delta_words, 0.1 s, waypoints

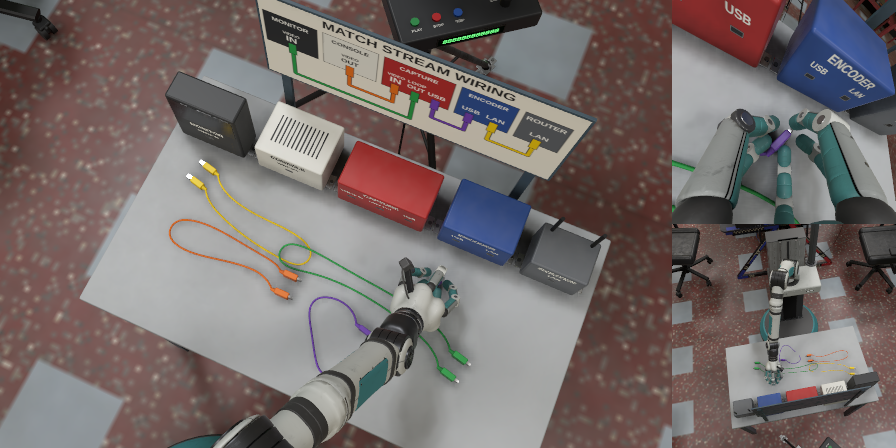R 191 1375 309, 42 66 62, 67 23 -70, 30, tips 0 -22 147, 22 -7 147, 14 19 146, -14 19 147, -22 -8 146. Base. Camera 1403, 0 95 30, 100 0 0

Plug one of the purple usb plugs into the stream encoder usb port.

R down 3 tipaway 0 close 3t500502498i496501498m498498498r502497498l501502498 B500501500
